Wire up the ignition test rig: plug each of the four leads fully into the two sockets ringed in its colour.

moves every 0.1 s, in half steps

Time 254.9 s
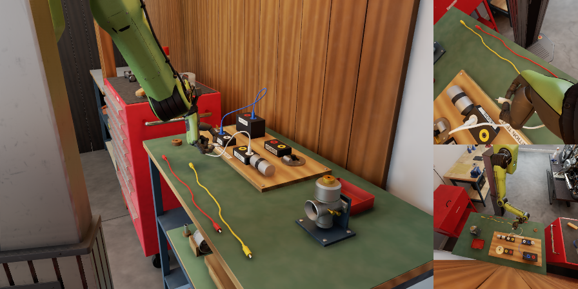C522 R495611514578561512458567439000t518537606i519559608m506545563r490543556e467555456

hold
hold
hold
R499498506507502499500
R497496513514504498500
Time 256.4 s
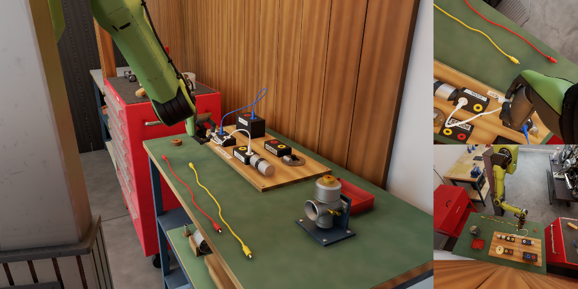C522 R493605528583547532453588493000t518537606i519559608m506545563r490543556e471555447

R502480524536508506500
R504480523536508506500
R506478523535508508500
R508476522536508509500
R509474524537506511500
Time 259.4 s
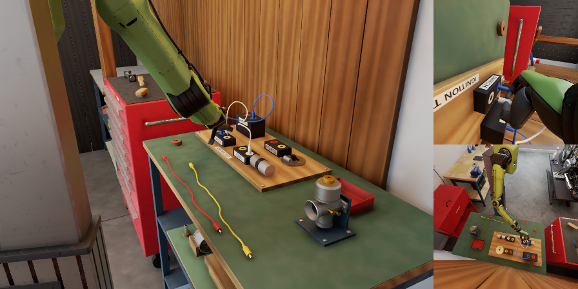C522 R507611558566550556435500576000t518537606i518559608m506545563r490543556e480550450

R500510500497506505500
R500510500
R500510500498502501500
R500508500
R500506500
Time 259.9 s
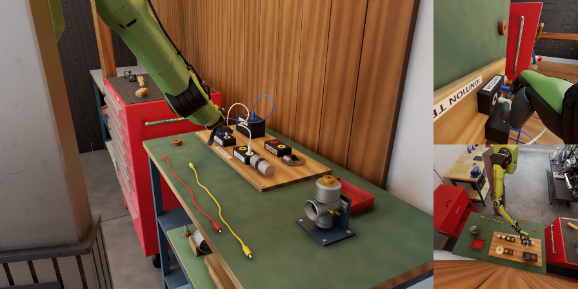C522 R507614557566552553437500578000t518537606i518559608m506545563r490543556e479551451

R500506497
R500510497
Rt501505497i501495497
Rt501507496i501494496
Rt502508496i502493496
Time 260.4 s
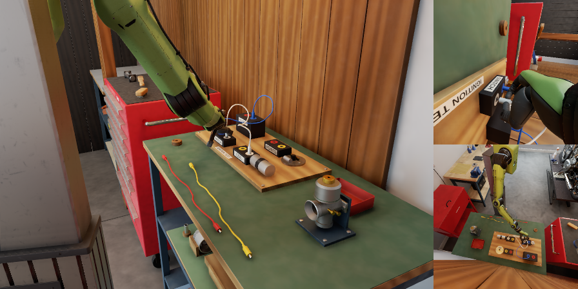C522 R507615557566552554437500578000t518537606i518559608m506545563r490543556e478551452

Rt502509495i502492495
Rt502510495i502490495
Rt502511494i501489494
Rt502513492i502487492
R502506499t504520486i504480487r500500501
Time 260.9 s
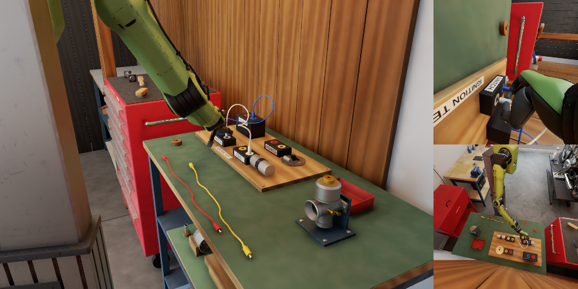C522 R507615557566552553437500578000t517537605i518559608m506545563r490543556e478551452

R502508499t504523484i505478485
R503512497
R503514497i505478484
R503516497r500500499
R503518495
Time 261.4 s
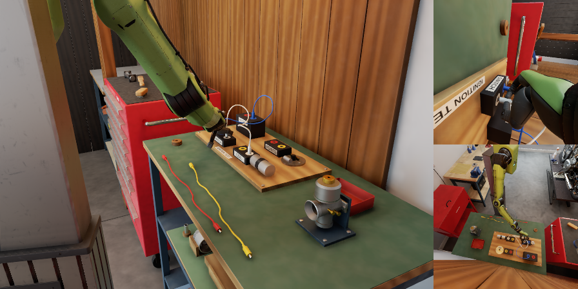C522 R507615557566552554437499578000t517538605i518559608m506545563r490543556e478551453

R503522495
R503526495
R505528493
R503524495
R504528492
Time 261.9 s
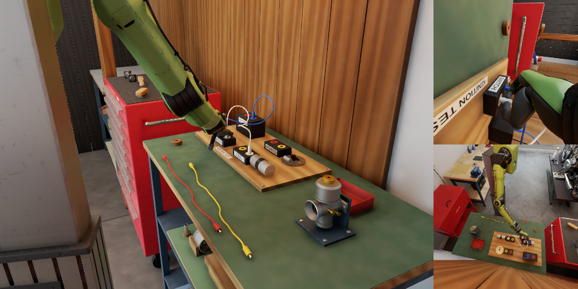C522 R507617557566551555437499578000t516538605i518559608m506545563r490543556e477551454

R504530492
R504528492496502501500
hold
R503522495
R502516496t504517490i504482489
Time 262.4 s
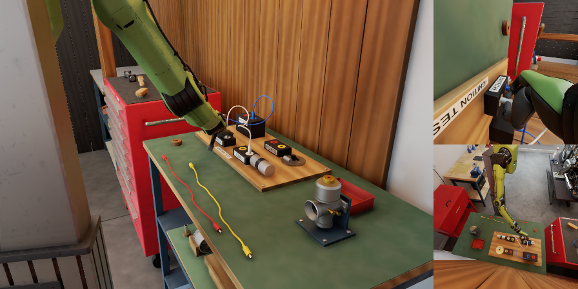C522 R507617557566552554437498578000t515538605i518560608m506545563r490543556e477551454

R503512497t501506497i501493497
R502506499t500499500i500501500
R500502500t500498500i500502500
R501498502t500499500i500501500
R501492504t500499500i500501500
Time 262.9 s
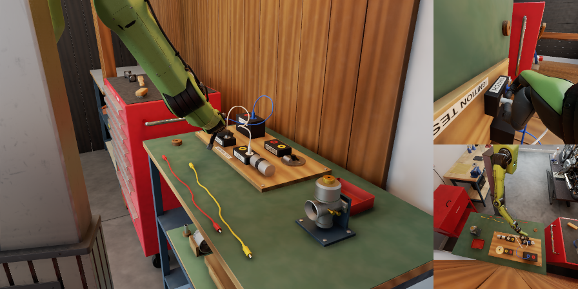C522 R507617557566553553438500578001t515537605i518561608m506545563r490543556e477551453

R500492503t500496502i499504500
R498494501t500495502
Rt500495501i500502500
Rt501498499m500499503r500499503
Rt502499499m500499506r500499505
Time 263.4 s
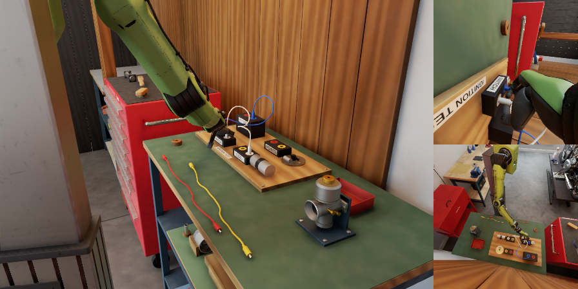C522 R507616557566553553438500578008t515531606i518564608m506545563r490543556e477551453

R499498498t502498500i500501500r500499505
R487488490500496500500i500501499m500500506r500499505
R474478478500492500500m500500506r500499505
R462468467499490498500t501499500r500499504
R454460460493488495500r500499503
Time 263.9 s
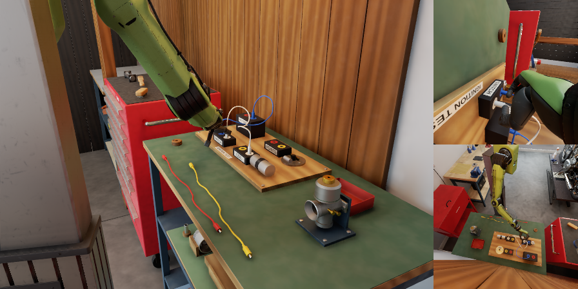C522 R502612554564553556434500575010t517530606i518565607m506544573r490541564e480551445

R443460456487490490500
R436468454480492485500
R440482462476494481500
R447496471472496479500
R455506480469496479500
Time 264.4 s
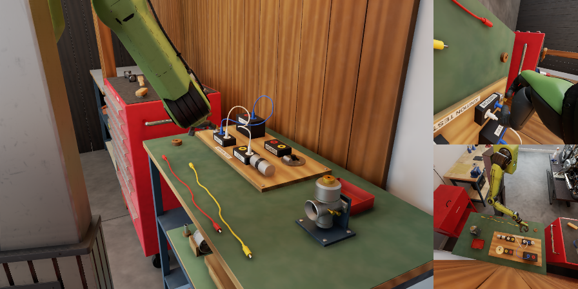C522 R488606543568553551431523569010t518529606i518565607m506544574r490540566e479552434

R460510486468496480500
R464512491469494481500
R468512493468494483500
R471510493467494486500
R474510493466492487500
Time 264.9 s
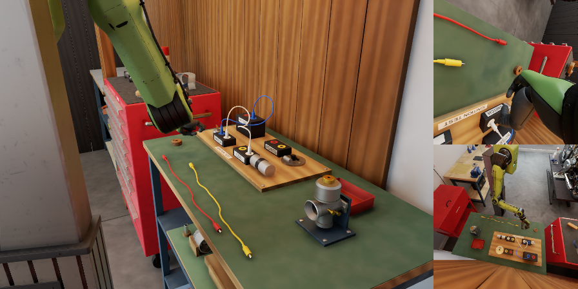C522 R479608540574555539434552554010t518529606i518565607m506544574r490540566e469557440

R478508495468492490500
R481506495471492490500
R483504496476494494500
R489502496481494495500
hold
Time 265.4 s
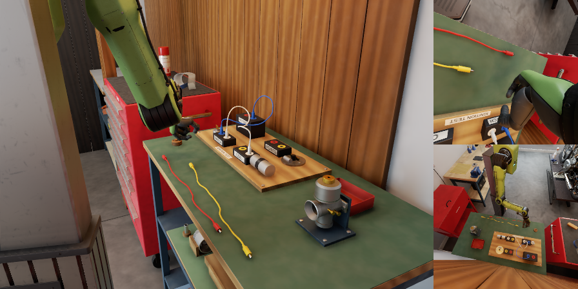C522 R475610539576557530435567535010t518529606i518565607m506544574r490540566e462559447

R497500500
hold
R500500500
B500500499
B500500494
B499500485
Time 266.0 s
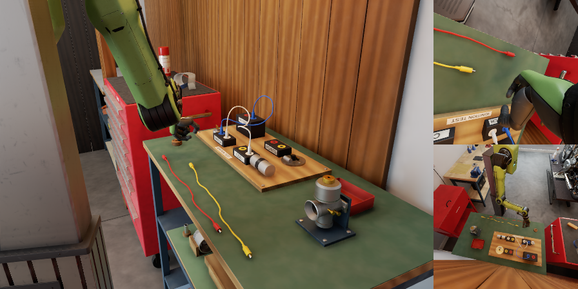C522 R476610538576558529435568535010t518529606i518565607m506544574r490540566e462559447

B498500473
B497500461
R503500497 B496500450
B495500441
R500500497 B495500434
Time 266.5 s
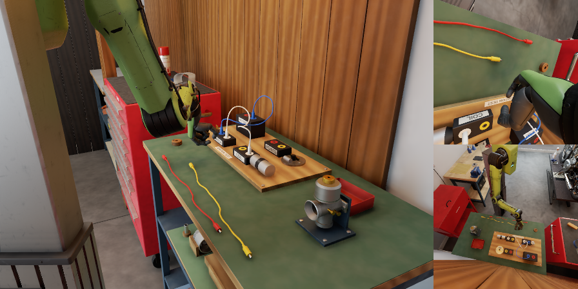C522 R496610521580557516442568545010t518529606i518565607m506544574r490540566e467559436

R500500497498500501500 B494500428
B494500422
R500498500500500500500 B494500419
B494500417
B493500417
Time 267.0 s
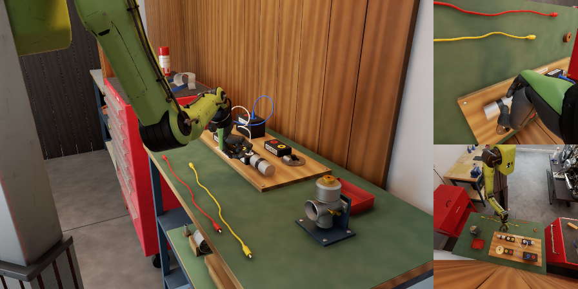C522 R523610486581558493457568559010t518529606i518565607m506544574r490540566e471559413

B493500418
B494500421
B494500426
B495500432
B495500440
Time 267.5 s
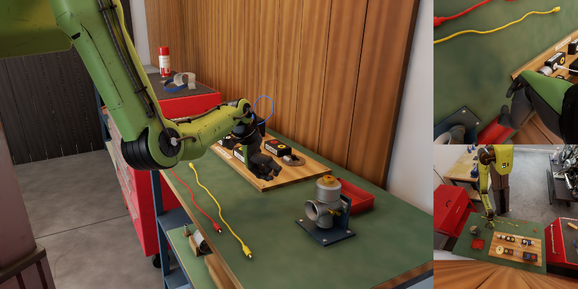C522 R538610447577558471474568568010t518529606i518565607m506544574r490540566e468559390

B496500449
B496500460
R500500503 B498500470
B498500482
hold
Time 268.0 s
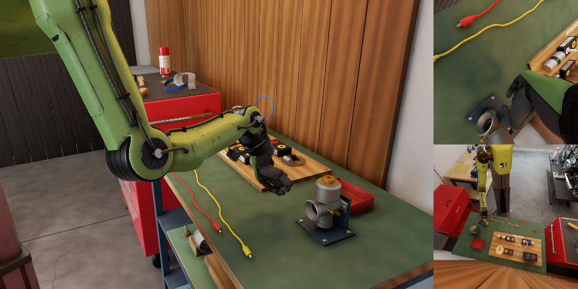C522 R541610430573558463482568571010t518529606i518565607m506544574r490540566e465559380

R500500503
hold
hold
hold
R500500500498500501500
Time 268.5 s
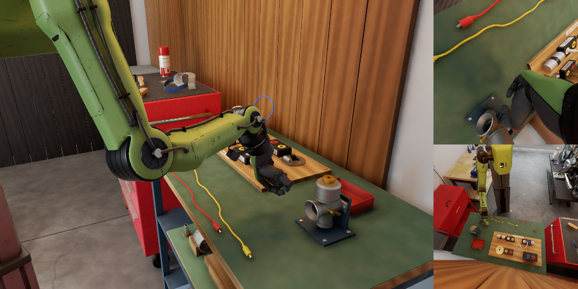C522 R541610430573558463482568571010t518529606i518565607m506544574r490540566e464559380

R496506501492498506500
R491512502486496511500
R488516502480494517500
R487516503475492520500
R486516502472490526500
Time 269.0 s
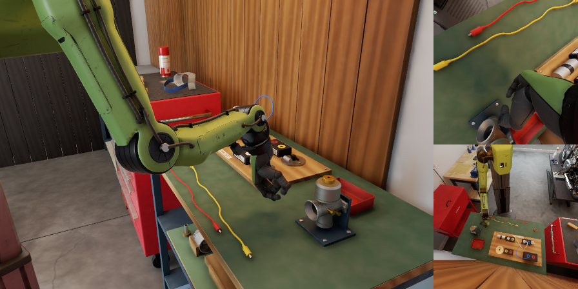C522 R538613430567561457469575558010t518529606i518565607m506544574r490540566e467558386

R483516498473490527500
R482516497473490527500
R483514496475490529500
R485510494475488529500
R484508493476488530500
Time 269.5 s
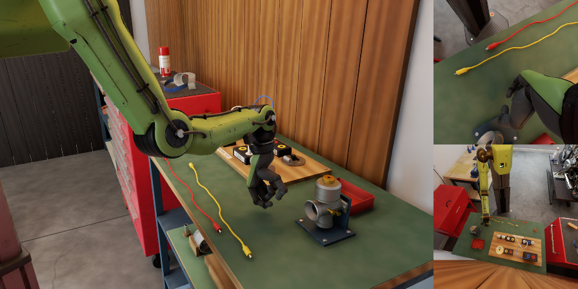C522 R534617429555566449444575536010t518529606i518565607m506544574r490540566e472556398

R481508490477490529500
R481506490479490531500
R481504487479488531500
R481502487480488532500
R479502484480490532500
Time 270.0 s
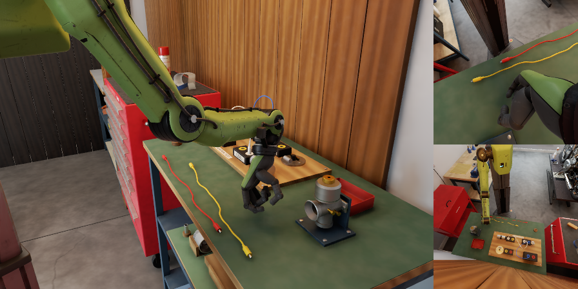C522 R528618425542569441422561516010t518529606i518565607m506544574r490540566e478551406

R478502482483490532500
R478502479484488534500
R476500478485488536500
R476498478487488534500
R474498478488488536500
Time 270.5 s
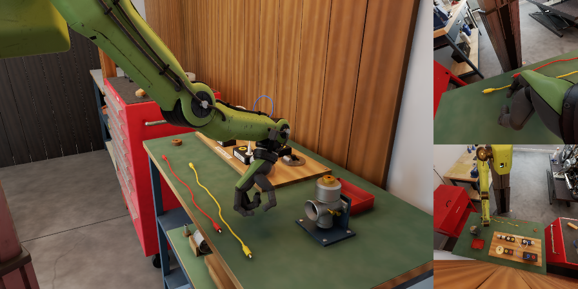C522 R521619419527571435406535500010t518529606i518565607m506544574r490540566e483546413

R471498475491488536500
R473498473491488536500
R473498473495488535500
R473498470497486537500
R473504470501484536500
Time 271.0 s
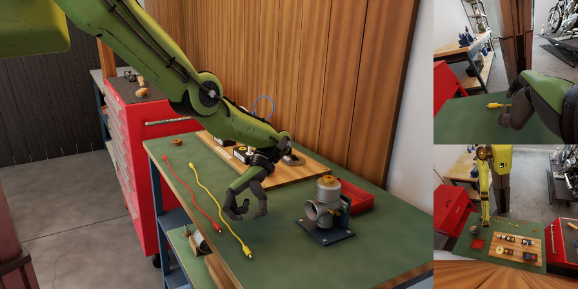C522 R514618412510574434401502487010t518529606i518565607m506544574r490540566e487542417

R477508472505482535500
R481514477511480529500
R487518482515480524500
R494518487517482517500
R501514494515484511500
